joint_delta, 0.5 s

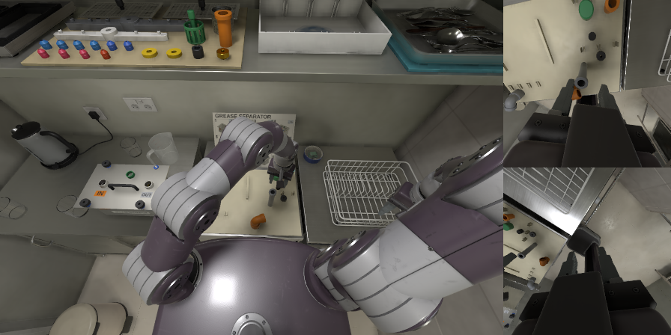R joints 53 -12 31 119 0 42 -9, 218 -398 356, 0 0 -100, -70 -71 0, 42. L joints -38 44 26 72 0 38 19, 424 -100 180, -1 1 -100, -33 -94 -1, 48. Torso joints 939. Base. Camera 13 -1 902, 55 2 -83, 3 -100 0

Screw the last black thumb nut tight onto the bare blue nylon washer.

R500499500501500501500500 L468749445297504499566500 B500500500
